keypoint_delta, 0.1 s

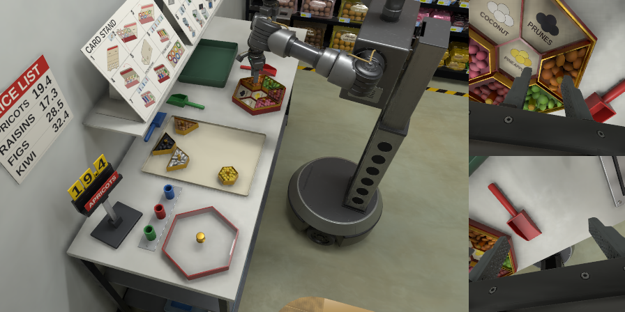R 164 983 1632, 0 100 0, 56 0 83, 110. L 92 1098 1381, -1 100 0, -22 0 98, 42. Base. Camera 1186, 0 78 63, 100 1 0

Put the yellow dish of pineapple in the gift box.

R500500499499499500499499500 L485488440503500501500500500 B500500500
